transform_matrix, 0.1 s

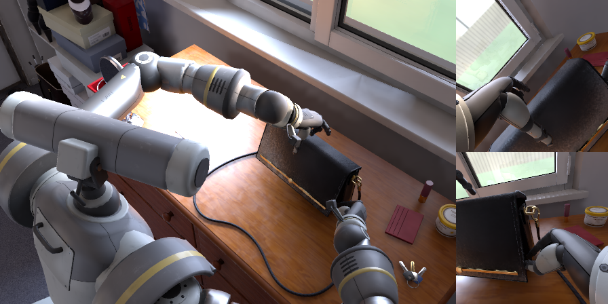R 709 -164 51, 16 74 -65, 97 -24 -3, 0, tips 13 31 105, 13 48 106, 5 37 62, -8 34 56, -18 33 50. L 747 -37 168, 14 -3 -99, -96 25 -14, 61, tips 13 10 103, 13 -89 103, 5 -37 63, -8 -34 56, -18 -32 50. Camera 71 -494 994, 44 52 -73, 73 -68 -4
right matrix: 0.185 0.969 0.162 0.709 0.629 -0.243 0.739 -0.164 0.755 -0.035 -0.655 0.051; gripper: 0.000; thumb: 0.013 0.031 0.105; index: 0.013 0.048 0.106; middle: 0.005 0.037 0.062; ring: -0.008 0.034 0.056; little: -0.018 0.033 0.050
left matrix: -0.250 -0.959 0.136 0.747 -0.968 0.248 -0.034 -0.037 -0.001 -0.140 -0.990 0.168; gripper: 0.061; thumb: 0.013 0.010 0.103; index: 0.013 -0.089 0.103; middle: 0.005 -0.037 0.063; ring: -0.008 -0.034 0.056; little: -0.018 -0.032 0.050

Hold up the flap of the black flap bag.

right matrix: 0.185 0.969 0.162 0.709 0.629 -0.243 0.738 -0.164 0.755 -0.035 -0.655 0.051; middle: 0.005 0.037 0.063; ring: -0.009 0.034 0.056
left middle: 0.005 -0.036 0.063; ring: -0.009 -0.034 0.056
